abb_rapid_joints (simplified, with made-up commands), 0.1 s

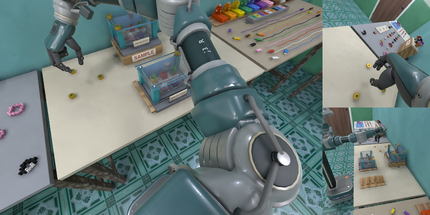R joints 104 30 -105 62 140 -75 -71, 620 -70 122, 0 1 -100, -11 99 1, 33, tips 14 23 124, 24 71 125, 6 71 126, -10 40 66, -21 39 60. Torso joints 526. Base. Head -41 57. Camera 107 -49 454, 41 -36 -84, -65 -76 0
MoveAbsJ [104.5,29.6,-105.1,61.6,139.8,-75.1,-71.1], v10, fine, tool0;
g_MoveTo 33.1;
Set_thumb [14.4,23.0,124.4];
Set_index [23.5,71.3,125.4];
Set_middle [6.3,70.9,125.7];
Set_ring [-9.9,40.5,66.1];
Set_little [-21.0,38.7,59.8];
Set_torso [526.3];
Set_base [0.0,0.0,0.0];
Set_head [-40.9,56.8];

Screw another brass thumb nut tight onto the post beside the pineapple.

MoveAbsJ [104.5,29.8,-106.3,61.7,138.3,-69.4,-64.2], v100, fine, tool0;
Set_thumb [14.5,22.8,124.4];
Set_index [23.6,70.6,125.2];
Set_middle [6.3,71.0,125.7];
Set_little [-20.7,38.6,59.8];
Set_base [0.0,0.1,0.0];
